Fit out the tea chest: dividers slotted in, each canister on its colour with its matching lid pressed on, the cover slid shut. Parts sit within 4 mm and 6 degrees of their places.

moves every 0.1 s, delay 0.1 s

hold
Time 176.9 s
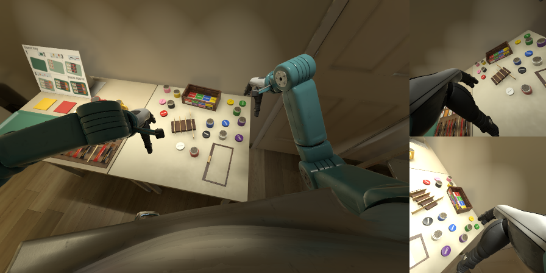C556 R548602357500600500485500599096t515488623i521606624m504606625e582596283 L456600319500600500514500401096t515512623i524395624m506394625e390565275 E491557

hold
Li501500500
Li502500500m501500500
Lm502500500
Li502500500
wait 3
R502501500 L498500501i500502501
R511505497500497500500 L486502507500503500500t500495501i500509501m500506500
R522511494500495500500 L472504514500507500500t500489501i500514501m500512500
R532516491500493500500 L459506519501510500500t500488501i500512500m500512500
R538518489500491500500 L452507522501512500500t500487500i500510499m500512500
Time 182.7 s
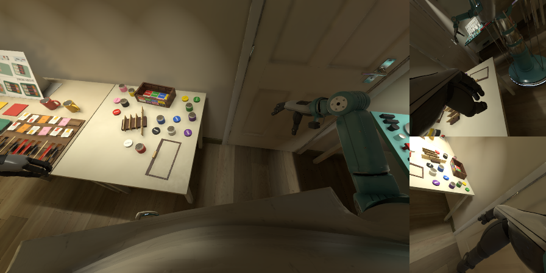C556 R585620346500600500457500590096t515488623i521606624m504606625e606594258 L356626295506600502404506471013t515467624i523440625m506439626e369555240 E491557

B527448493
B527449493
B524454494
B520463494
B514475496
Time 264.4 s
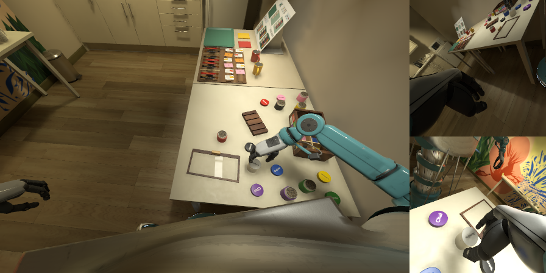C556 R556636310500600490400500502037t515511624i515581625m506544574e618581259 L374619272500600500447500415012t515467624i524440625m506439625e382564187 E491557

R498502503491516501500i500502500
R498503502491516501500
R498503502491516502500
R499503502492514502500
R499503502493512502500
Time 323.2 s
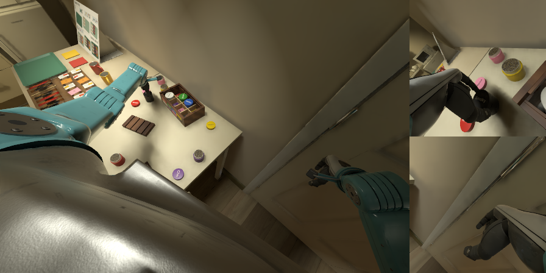C556 R594619289500600501561499579033t516514624i515579625m506544574e596596203 L420642419498600501549502413027t515483624i516425625m506456563e428576326 E531557

hold
Lt502487498i501513498m500499500
Lt500496500i500504500
Lt500501500i500499500m500501500
Li500499500m500501500
Lt500502500i501498500
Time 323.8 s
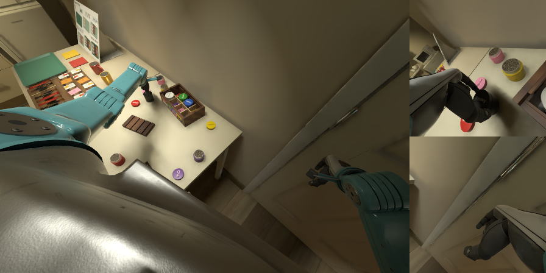C556 R594619289500600501561499579033t516514624i515579625m506544574e596596203 L420642419498600501549502413030t515485624i515423625m506456563e428576326 E531557

Lt500502500i500498500
Lt500505500i500495500m500500502
Lm500500506
Lm500500508
Lt500501500
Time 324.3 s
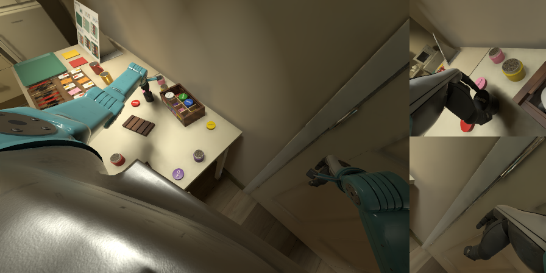C556 R594619289500600501561499579033t516514624i515579625m506544574e596596203 L420642419498600501549502413037t515489624i515418625m506457568e428576326 E531557

L500499501i500499500m500500505
L500490500m500500503
L501482499
L504486492500500499500m500500501
L508496484m500500501
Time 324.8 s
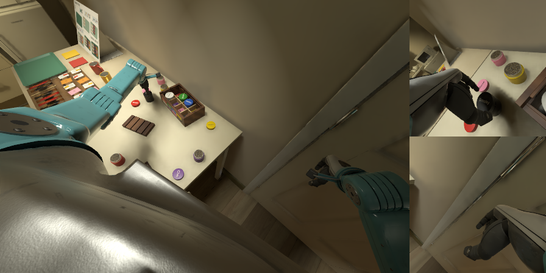C556 R594619289500600501561499579033t516514624i515579625m506544574e596596203 L421637418499600501549502413038t515489624i515417625m506457573e424577324 E531557

L511504480499500498500
L510507483
L506508490
L502507496
L501508497
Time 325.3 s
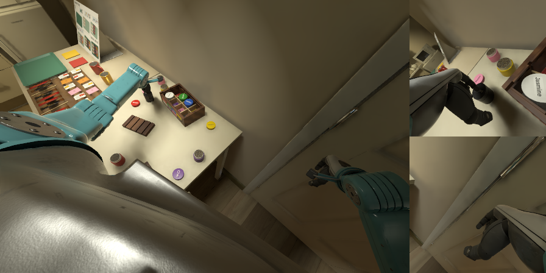C556 R594619289500600501561499579033t516514624i515579625m506544574e596596203 L424639411500600501549501413038t515490624i515416625m506457574e419581318 E531557

L502511496
L503515495
L502517494i500503500
L502517495
L501516496i501505501
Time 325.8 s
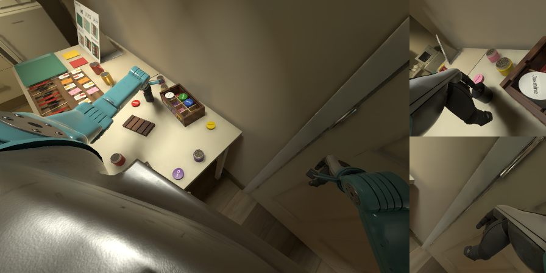C556 R594619289500600501561499579033t516514624i515579625m506544574e596596203 L425640411499600504549504413040t515490624i514413625m506457574e418582318 E531557

Li502507501
hold
Li502508501
L497506502i502509501
L490489514i502509501
L487483519497500496500i502508500
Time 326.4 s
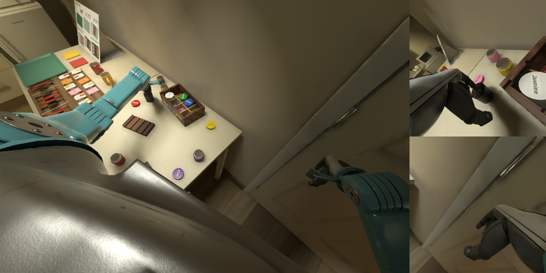C556 R594619289500600501561499579033t516514624i515579625m506544574e596597203 L424639412499600503549503413037t515490624i515418626m506457574e420581319 E531557

L489486513501500493500i500501500
L492499505505500490500i499496500
L492506503507500487500i499495500
L491507504508500486500
L492505504507500487500
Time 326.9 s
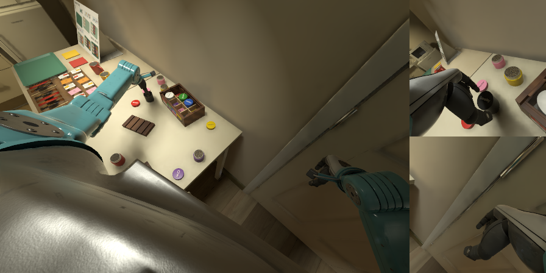C556 R594619289500600501561499579033t516514624i515579625m506544574e596596203 L420637417516598508549500413037t515489624i515419626m506457574e417579319 E531557

L494506502505500491500i500499500
L498509501
L500512500501500499500
L501512500
L500509500
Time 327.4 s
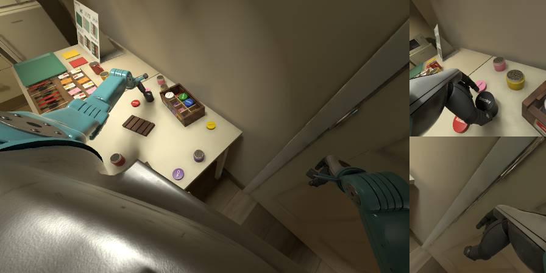C556 R594619289500600501561499579033t516514624i515579625m506544574e596596203 L418641418526595514549500413038t515489624i515417626m506457574e418580318 E531557

L500504500
hold
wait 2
Lt500495500i500504500
hold
Lt500495500i500504500
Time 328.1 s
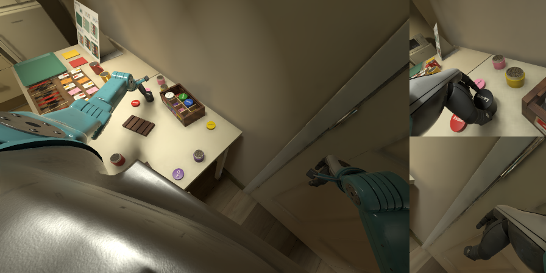C556 R594619289500600501561499579033t516514624i515579625m506544574e596596203 L418643418526595514549500413033t515486624i515420626m506457574e418580319 E531557

Lt500496500i500505500
Lt500496500i500505500
Li500506500
Lt500499500i500503500
Lt500494499i500507499m500500498
Lt500488498i501511497m500500497
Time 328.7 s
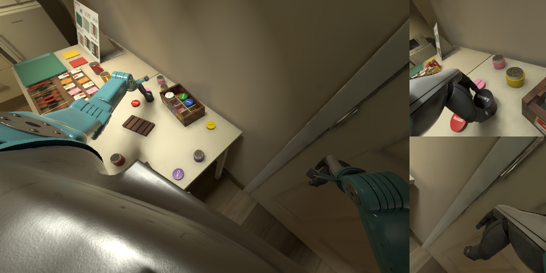C556 R594619289500600501561499579033t516514624i515579625m506544574e596596203 L418643418526595514549500413029t515484624i515424626m506457574e418580319 E531557

Li501512497m500500497
L500492500t501486498i502513498m500500497
L500479499500501500500m500500497
L499464496500504500500m500500497e476491491
L499455490500509500500m500500497e467485487
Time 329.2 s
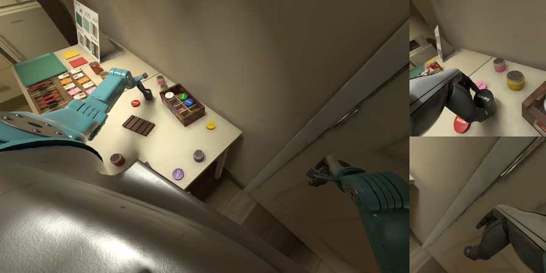C556 R594619289500600501561499579033t516514624i515579625m506544574e596596203 L418635417526595514547500412027t515482624i516425626m506456569e413579316 E531557

L499456484500515499500
L500465480500519499500m500500497
L500476479500520499500
L500483480500520499500m500500497
L499487480500520499500
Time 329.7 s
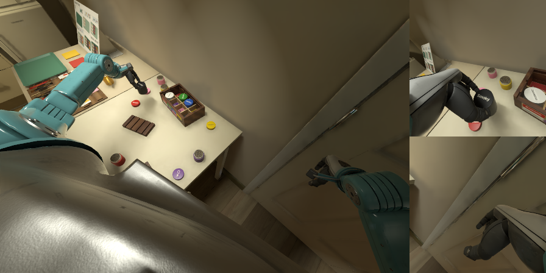C556 R594619289500600501561499579033t516514624i515579625m506544574e596596203 L418619407530595506518500402027t515482624i516425626m506456565e398571309 E531557

L499491479500520499500
L499494479499520499500m500499499
L499496479499520499500
L499497480500520499500
L500499479500520499500
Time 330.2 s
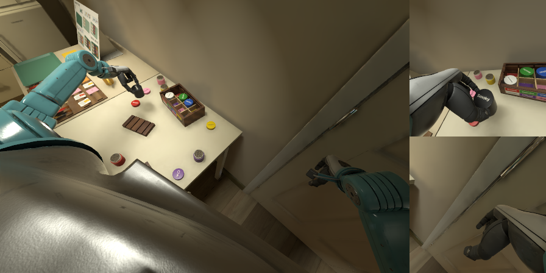C556 R594619289500600501561499579033t516514624i515579625m506544574e596596203 L417615396531595495483500402027t515482624i516425626m506456563e393569304 E531557

L500499479499520499500
L499499480499520499500
L499500480499520499500
L500500479499519499500
L500500479499519499500
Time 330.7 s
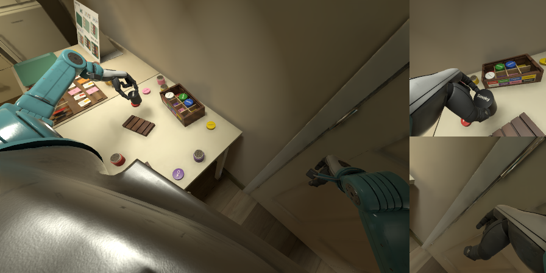C556 R594619289500600501561499579033t516514624i515579625m506544574e596596203 L417615385528594483449500414027t515482624i516425626m506455563e392569303 E531557

L500500479499520499500
L500500480500520500500
L500500480499520500500
L500500479499519500500
L500499479499519499500
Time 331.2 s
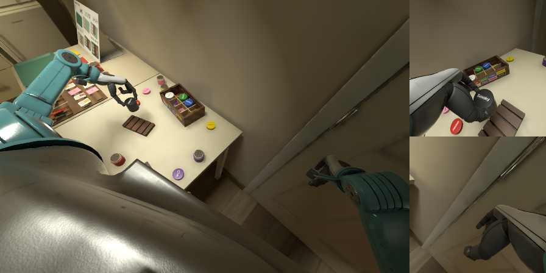C556 R594619289500600501561499579033t516514624i515579625m506544574e596596203 L417615374521594474422500437027t515482624i516425626m506455563e392568303 E531557

L500500479499520500500
L501501480499520500500
L501505482499517500500
L500510485499514499500
L500511490499509499500
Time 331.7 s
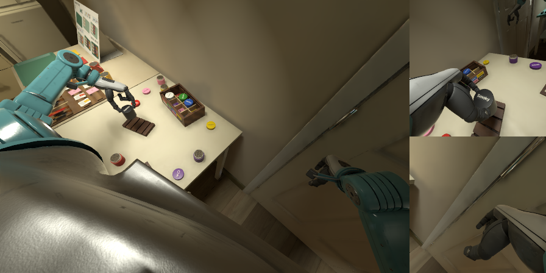C556 R594619289500600501561499579033t516514624i515579625m506544574e596596203 L416617364512594468406500465027t515482624i516425626m506455563e393567304 E531557

L500507495499504500500
hold
Lt502487498i500513498
hold
hold
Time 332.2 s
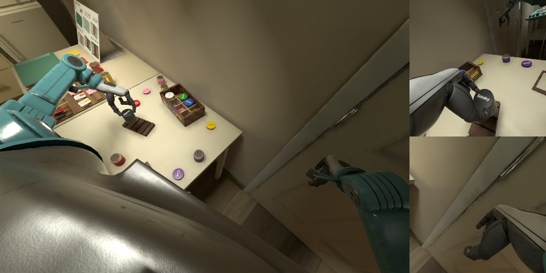C556 R594619289500600501561499579033t516514624i515579625m506544574e596596203 L416619362511594466405500468027t516482624i515425626m506455563e393568305 E531557

B500500499
B500500496
B500500493
B500500491
B500500489
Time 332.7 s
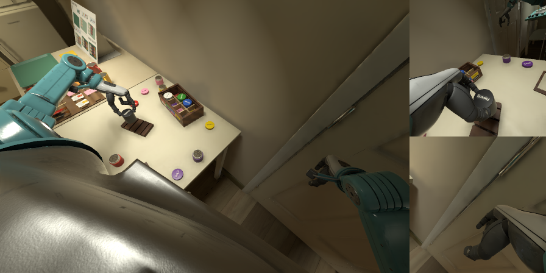C556 R594619289500600501561499579033t516514624i515579625m506544574e596596203 L416619362511594466405500468027t516483624i514425626m506455563e393568305 E531557

B499500487
B499500486
B500501485
B500501484
Lt499487498i502513498 B500500483
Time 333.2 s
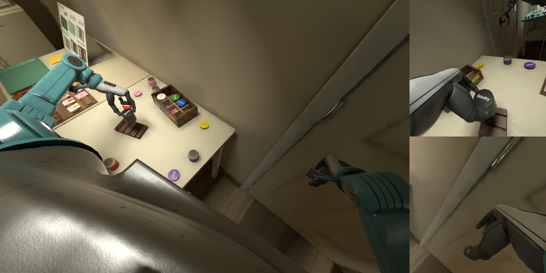C556 R594619289500600501561499579033t516514624i515579625m506544574e596596203 L416619362511593466405500468027t516483624i514425626m506455563e393568305 E531557

B499500483
L501499500 B499500484
B500500486
B500500487
B500500489
